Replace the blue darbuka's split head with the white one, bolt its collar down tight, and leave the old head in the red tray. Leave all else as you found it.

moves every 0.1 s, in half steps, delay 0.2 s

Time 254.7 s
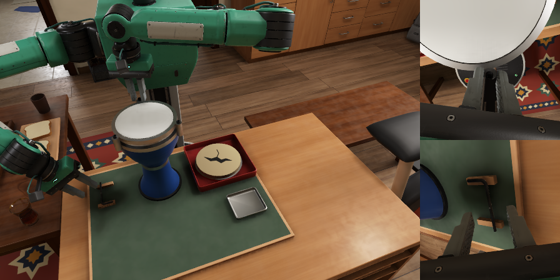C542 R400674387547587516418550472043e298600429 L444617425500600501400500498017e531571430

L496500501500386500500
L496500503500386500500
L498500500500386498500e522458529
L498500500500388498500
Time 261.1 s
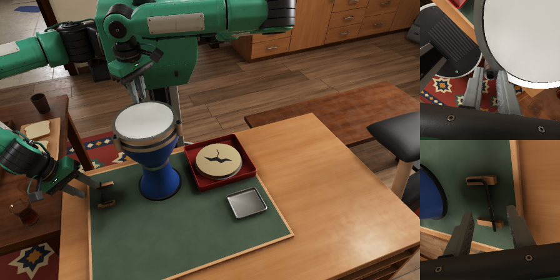C542 R400674387547587516418550472043e298601429 L444616425500600500451500413018e532561434

L496502503500388498500e519458534
L498502500500388498500
L496500501500386500500
L498500500500386500500e514454538
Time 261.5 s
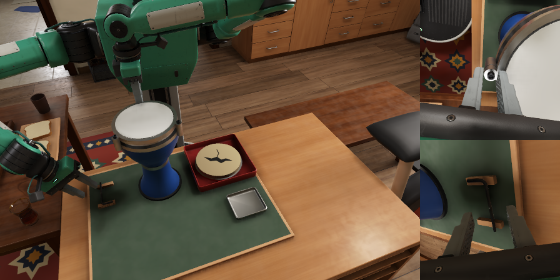C542 R400674387547587516418550472043e298601429 L444617425500600500531500405018e530551439

L498500500500386500500
L496500503500388500500
L496500503500388498500e500452544
L498500500500386498500
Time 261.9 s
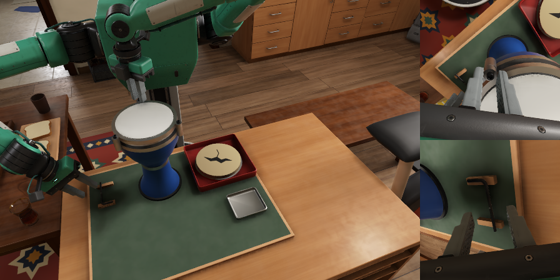C542 R400674387547587516418550472043e298601429 L444616425499600500587501450018e528541445

L496500501500386498500
L498500500500388500500
L498502500500388500500e485450553
L498500500500386500500
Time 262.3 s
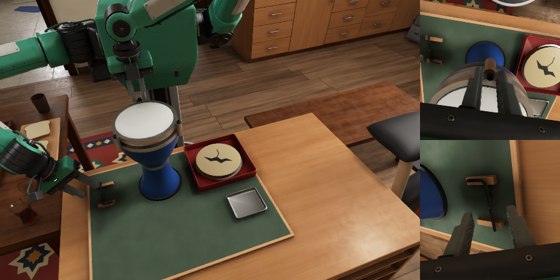C542 R399674387547587516418550472043e298601429 L443616425500600500592500540018e522531453

L496500503500386498500
L496500503500390498500
L498500500500404498500
L498500500500424500500
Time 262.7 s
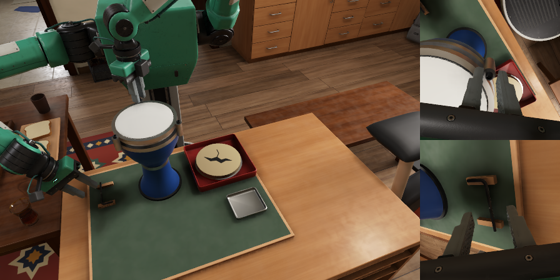C542 R400674387547587516418550472043e298601429 L443616425500600500532500595018e513520463

L498502500500456500500
L498502500
hold
hold
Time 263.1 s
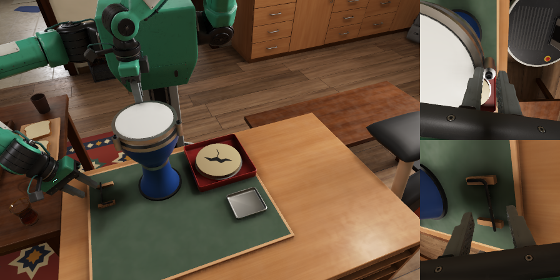C542 R400674387547587516418550472043e298601429 L443616425500600500487500599018e505515471

L498500500498500500500
L498500500498504500482
L498500500500530500500
L496502501500560498500
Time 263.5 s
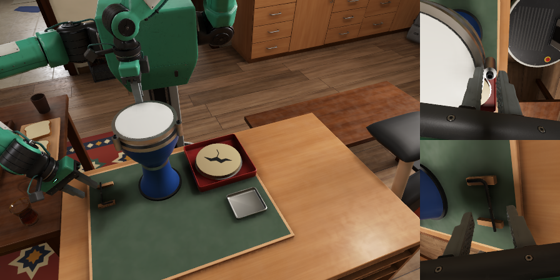C542 R400674387547587516418550472043e298601429 L444616425500600500487500599018e505515471

L496502501500586500500
L496502503500604500500
L496502503500612500500
L496502503500614500500
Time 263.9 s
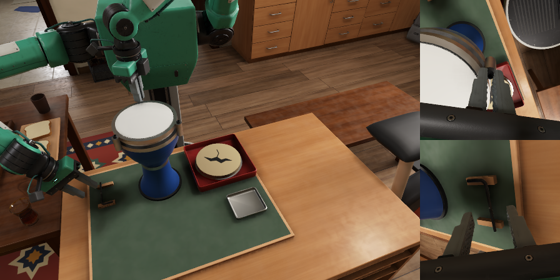C542 R400674387547587516418550472043e298601429 L444616424500600500534500594008e510518466

L496502503500614502500
L496502503502614502500
L496502503502614500500e558554465
L494502503500614500500
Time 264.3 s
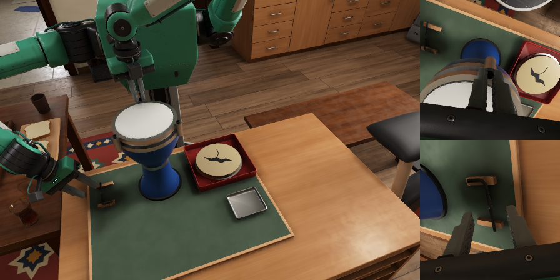C542 R400674387547587516418550472043e298601429 L444616424500600499593501538008e521528455

L494502503500614500500
L496502503500612502500
L496502503502612502500e547554475
L496502503502614500500
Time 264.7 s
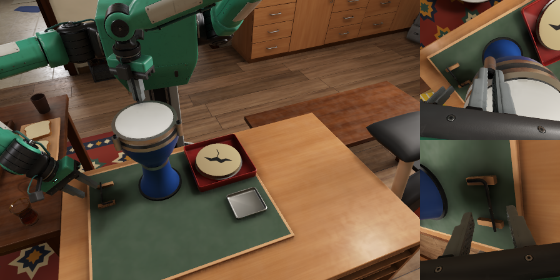C542 R400674387547587516418550472043e298601429 L444616424500600500590500457008e527539447

L496502503500614500500
L496502503500614502500
L496502503502614502500e536550485
L496502503502612500500
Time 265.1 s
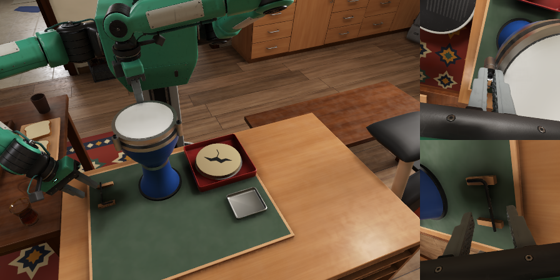C542 R399674387547587516418550472043e298601429 L444616424500600500529500404008e530550440

L496502503500612500500
L496502503500614502500
L496502503502614502500e531548490
L496502503500614500500
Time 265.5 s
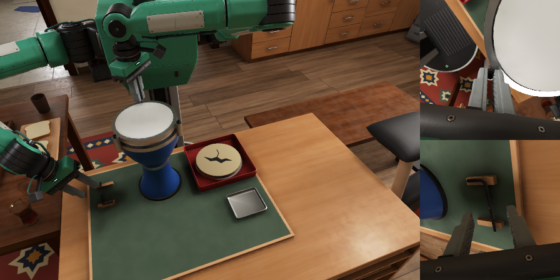C542 R400674387547587516418550472043e298601429 L444616425500600500449500414008e531559435

L496502503500614500500
L496502501500614500500
L496502501500612500500e521540495
L496502501500610500500
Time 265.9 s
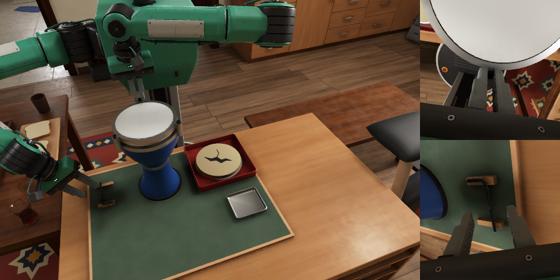C542 R400674387547587516418550472043e298601429 L444616425500600500402500480008e532568431

L494502503500598500500
L494502503500578500510
L494502503500546500508
hold
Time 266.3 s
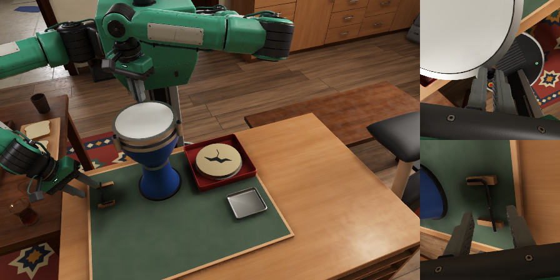C542 R400674387547587516418550472043e298601429 L444616424500600500411500545009e531576428

L498502500
L498502500500500500500
hold
hold
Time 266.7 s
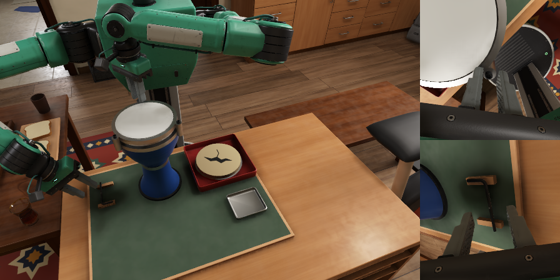C542 R399674387547587516418550472043e298601429 L444616425500600500422500562018e530578428

hold
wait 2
R500506502500498500495 L496500501496486503500
R505514505500498500480 L496500499493472505504
R511524508 L496500499491466505500
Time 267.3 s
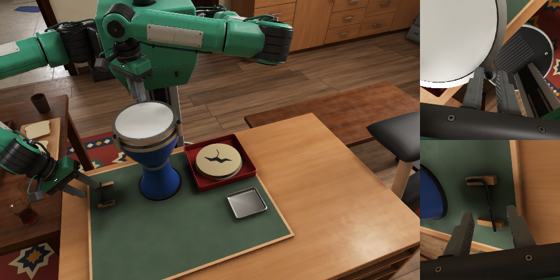C542 R400674387547587516418550472043e298601429 L444616425500600500422500562017e531578428

R516532510500500500491 L496498499489466506503e535486517
R515532508 L496498501489468506500
R513530506 L496498501488468504503
R509526507 L496498503488466504500
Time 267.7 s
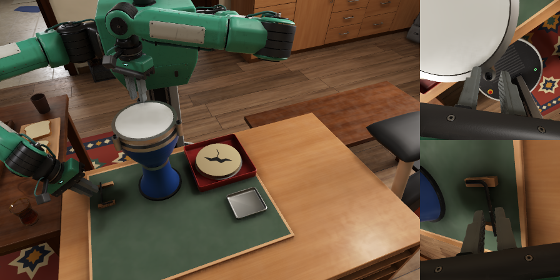C542 R402678388547587517418550472014e300602427 L443616424497600493410500543024e532575429

R507520505 L494498503488466504500
R505512503500500500500 L496498503488466502500
R502508502500500500486 L497498505488468500504
L497498505488468500500
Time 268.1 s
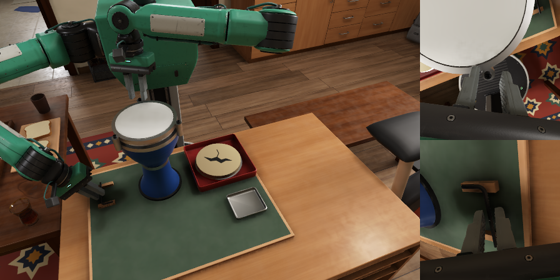C542 R405683389547587517418550472014e302603424 L443615424497599484402500520027e533571431

L497500505490466501500
L497500505490466499500
L497500505488466498500e508472515
L497500505488468498500
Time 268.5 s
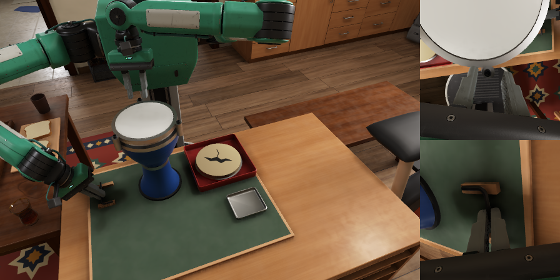C542 R405684389547587517418550472004e302604424 L443615425501597475400500495031e530566432

L499500504490470497500
R498500500 L498506502493480497500
R496494501 L498512500
R496482501 L498520500
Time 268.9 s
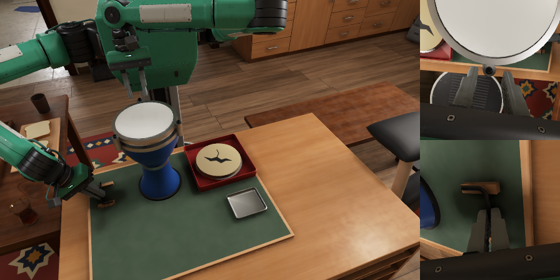C542 R405684389547587517418550472004e302604424 L443615426509594468404500472031e526560433

R494470501 L498528500
R492456499 L498530498
R490450497 L498526498
R492458499 L498518498
